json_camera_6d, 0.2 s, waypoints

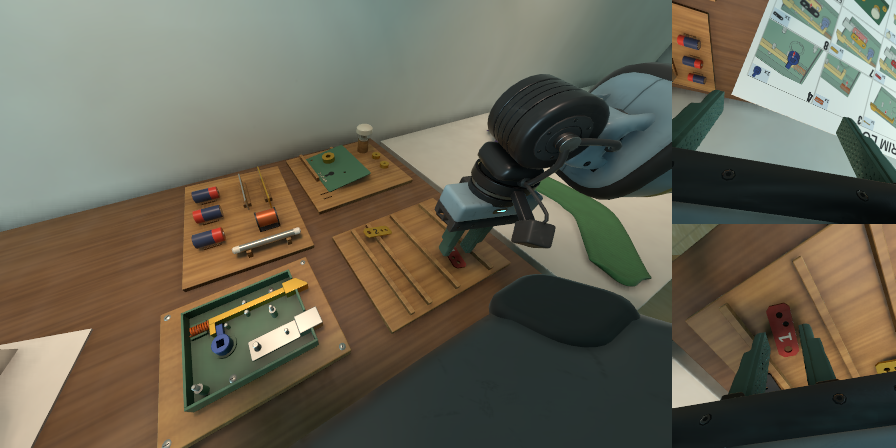R 205 37 380, 1 67 74, -99 12 -10, 30. L -376 16 13, -19 34 92, -89 34 -30, 110. Base. Head -27 48. Camera 338, 0 -67 -74
{"right": {"position": [0.205, 0.037, 0.380], "rotation": [0.161, 0.732, -0.662, -0.987, 0.123, -0.104], "gripper": 0.030}, "left": {"position": [-0.376, 0.016, 0.013], "rotation": [0.413, 0.878, -0.241, -0.891, 0.336, -0.305], "gripper": 0.110}, "base": [0.000, 0.000, 0.000], "head": [-0.472, 0.830]}

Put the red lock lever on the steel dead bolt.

{"right": {"position": [0.205, 0.042, 0.385], "rotation": [0.160, 0.732, -0.662, -0.987, 0.123, -0.104], "gripper": 0.030}, "left": {"position": [-0.376, 0.016, 0.013], "rotation": [0.413, 0.878, -0.241, -0.891, 0.336, -0.305], "gripper": 0.110}, "base": [0.000, 0.000, 0.000], "head": [-0.470, 0.829]}
